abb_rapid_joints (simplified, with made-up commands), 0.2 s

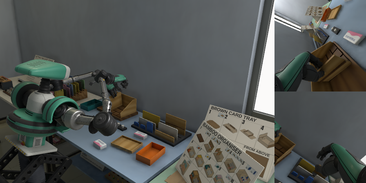R joints -37 95 94 135 69 -74 53, 498 -262 1097, 49 0 -87, 87 0 49, 20, tips 15 30 125, 24 64 126, 6 65 125, -10 40 66, -22 39 59. L joints 103 26 -73 57 108 -64 -75, 718 66 900, 39 -9 -92, 6 100 -7, 1, tips 14 -38 125, 23 -54 125, 6 -55 125, -10 -43 56, -22 -42 51. Torso joints 130. Base. Camera -561 -1324 1605, 71 62 -33, 67 -75 1
T_ROB_R: MoveAbsJ [-37.4,94.9,93.7,135.4,68.7,-73.8,53.4], v10, fine, tool0;
T_ROB_R: g_MoveTo 19.9;
T_ROB_R: Set_thumb [14.6,29.6,124.7];
T_ROB_R: Set_index [23.9,64.3,125.7];
T_ROB_R: Set_middle [6.4,64.7,125.2];
T_ROB_R: Set_ring [-10.1,40.0,65.8];
T_ROB_R: Set_little [-21.8,38.8,59.4];
T_ROB_L: MoveAbsJ [102.5,25.6,-73.1,56.8,108.2,-64.1,-75.0], v10, fine, tool0;
T_ROB_L: g_MoveTo 1.2;
T_ROB_L: Set_thumb [14.5,-38.2,124.6];
T_ROB_L: Set_index [23.2,-54.1,125.5];
T_ROB_L: Set_middle [5.9,-54.7,125.4];
T_ROB_L: Set_ring [-9.7,-42.6,55.7];
T_ROB_L: Set_little [-22.1,-42.2,50.6];
Set_torso [130.0];
Set_base [0.0,0.0,0.0];

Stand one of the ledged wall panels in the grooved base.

T_ROB_R: g_MoveTo 19.6;
T_ROB_R: Set_index [23.9,64.3,125.8];
T_ROB_R: Set_middle [6.4,64.4,125.9];
T_ROB_R: Set_ring [-10.2,40.0,65.8];
T_ROB_R: Set_little [-21.3,39.3,59.1];
T_ROB_L: MoveAbsJ [103.2,22.2,-72.9,50.4,109.2,-67.0,-76.8], v150, fine, tool0;
T_ROB_L: g_MoveTo 0.0;
T_ROB_L: Set_thumb [16.1,-52.0,120.0];
T_ROB_L: Set_index [21.8,-47.0,122.8];
T_ROB_L: Set_middle [6.0,-48.0,121.7];
T_ROB_L: Set_ring [-9.9,-42.0,55.9];
T_ROB_L: Set_little [-21.7,-42.2,50.6];
